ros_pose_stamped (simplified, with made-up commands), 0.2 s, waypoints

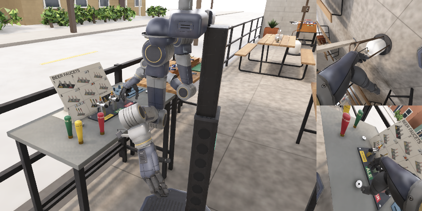R 382 -182 110, -1 -1 -100, 84 54 -1, 64, tips 15 8 124, 23 88 125, 6 86 125, -10 40 66, -22 39 59. L -29 463 138, -58 -43 -69, 5 -87 50, 96, tips 15 12 123, 21 -106 124, 4 -106 125, -13 -107 122, -28 -104 102. Base. Camera -182 1053 682, 27 -87 -42, -95 -30 3
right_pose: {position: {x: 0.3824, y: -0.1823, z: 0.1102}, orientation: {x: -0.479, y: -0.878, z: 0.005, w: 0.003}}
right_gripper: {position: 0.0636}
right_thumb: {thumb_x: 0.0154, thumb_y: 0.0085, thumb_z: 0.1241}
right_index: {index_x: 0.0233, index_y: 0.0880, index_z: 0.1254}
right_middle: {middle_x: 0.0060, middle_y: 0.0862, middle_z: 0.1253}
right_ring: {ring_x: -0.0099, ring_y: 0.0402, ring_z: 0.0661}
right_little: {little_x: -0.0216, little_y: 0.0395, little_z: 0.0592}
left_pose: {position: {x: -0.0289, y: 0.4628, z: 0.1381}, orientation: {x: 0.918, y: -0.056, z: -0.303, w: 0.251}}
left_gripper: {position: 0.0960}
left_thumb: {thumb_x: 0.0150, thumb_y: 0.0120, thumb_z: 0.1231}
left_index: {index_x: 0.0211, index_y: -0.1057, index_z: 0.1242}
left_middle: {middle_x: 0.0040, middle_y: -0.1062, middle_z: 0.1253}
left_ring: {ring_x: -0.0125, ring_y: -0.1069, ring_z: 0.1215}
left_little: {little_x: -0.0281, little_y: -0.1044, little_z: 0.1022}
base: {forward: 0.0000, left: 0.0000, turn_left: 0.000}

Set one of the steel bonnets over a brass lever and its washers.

right_pose: {position: {x: 0.3759, y: -0.1949, z: 0.0802}, orientation: {x: -0.418, y: -0.909, z: 0.003, w: 0.004}}
right_gripper: {position: 0.0512}
right_thumb: {thumb_x: 0.0150, thumb_y: 0.0132, thumb_z: 0.1243}
right_index: {index_x: 0.0234, index_y: 0.0799, index_z: 0.1256}
right_middle: {middle_x: 0.0060, middle_y: 0.0795, middle_z: 0.1253}
right_ring: {ring_x: -0.0099, ring_y: 0.0403, ring_z: 0.0663}
right_little: {little_x: -0.0212, little_y: 0.0395, little_z: 0.0589}
left_pose: {position: {x: -0.0291, y: 0.4632, z: 0.1379}, orientation: {x: 0.918, y: -0.056, z: -0.303, w: 0.251}}
base: {forward: 0.0002, left: -0.0003, turn_left: 0.000}
